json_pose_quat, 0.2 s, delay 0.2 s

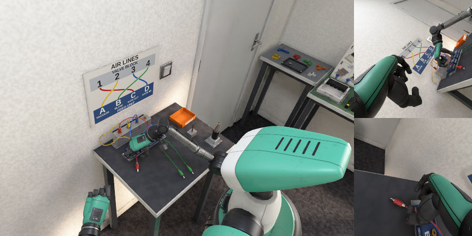R 557 -129 63, 8 3 -100, 72 69 7, 22, tips 16 21 107, 17 72 107, 6 43 74, -10 41 66, -21 39 59. L 513 162 181, 55 -61 -57, -3 67 -74, 22, tips 17 -21 107, 17 -73 107, 6 -44 74, -10 -41 66, -21 -39 60. Base. Camera 120 540 1076, 27 -69 -68, -88 -46 11
{"right": {"position": [0.557, -0.129, 0.063], "rotation": [0.029, 0.392, 0.919, 0.028], "gripper": 0.022, "thumb": [0.016, 0.021, 0.107], "index": [0.017, 0.072, 0.107], "middle": [0.006, 0.043, 0.074], "ring": [-0.010, 0.041, 0.066], "little": [-0.021, 0.039, 0.059]}, "left": {"position": [0.513, 0.162, 0.181], "rotation": [0.257, -0.131, 0.877, -0.385], "gripper": 0.022, "thumb": [0.017, -0.021, 0.107], "index": [0.017, -0.073, 0.107], "middle": [0.006, -0.044, 0.074], "ring": [-0.010, -0.041, 0.066], "little": [-0.021, -0.039, 0.060]}, "base": [0.000, 0.000, 0.000]}

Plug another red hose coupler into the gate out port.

{"right": {"position": [0.549, -0.125, 0.040], "rotation": [-0.006, 0.384, 0.922, 0.048], "thumb": [0.016, 0.020, 0.107], "index": [0.016, 0.072, 0.107], "ring": [-0.010, 0.041, 0.065], "little": [-0.022, 0.039, 0.059]}, "left": {"index": [0.017, -0.073, 0.108]}}
